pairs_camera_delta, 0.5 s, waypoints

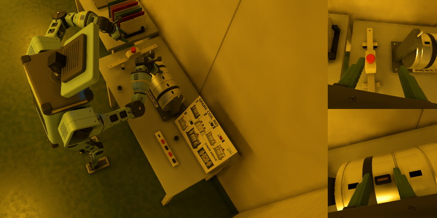R -31 -271 1912, 48 8 87, 49 80 -34, 42. L -259 -480 1871, 53 17 83, 31 87 -38, 65. Base. Camera 1826, 9 -43 -90

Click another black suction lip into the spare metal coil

R: position x=-17 y=+52 z=-45 | L: position x=+0 y=+0 z=+0 | base forward=+0 left=+0 turn_left=+0.0
